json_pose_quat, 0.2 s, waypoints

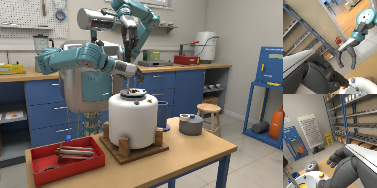R 596 -5 1090, -58 58 -57, 71 70 0, 45, tips 15 17 124, 21 77 126, 4 77 125. L 509 23 1221, -1 0 -100, -100 -9 1, 24, tips 16 -26 124, 22 -67 125, 5 -62 125. Base. Camera 1330 -410 1243, -82 51 -26, 52 85 3
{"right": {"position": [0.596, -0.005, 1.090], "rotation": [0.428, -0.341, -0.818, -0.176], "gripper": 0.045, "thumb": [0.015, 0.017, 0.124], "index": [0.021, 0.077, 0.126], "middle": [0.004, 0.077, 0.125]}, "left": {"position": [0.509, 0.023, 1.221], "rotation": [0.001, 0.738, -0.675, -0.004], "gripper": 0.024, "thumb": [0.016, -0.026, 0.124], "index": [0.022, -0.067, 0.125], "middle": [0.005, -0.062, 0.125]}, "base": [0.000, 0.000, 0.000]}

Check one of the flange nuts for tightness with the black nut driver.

{"right": {"position": [0.596, -0.006, 1.090], "gripper": 0.046}, "left": {"position": [0.509, 0.022, 1.217], "rotation": [0.001, 0.737, -0.676, -0.005], "gripper": 0.009, "thumb": [0.020, -0.058, 0.112], "index": [0.020, -0.044, 0.117], "middle": [0.005, -0.052, 0.121]}}
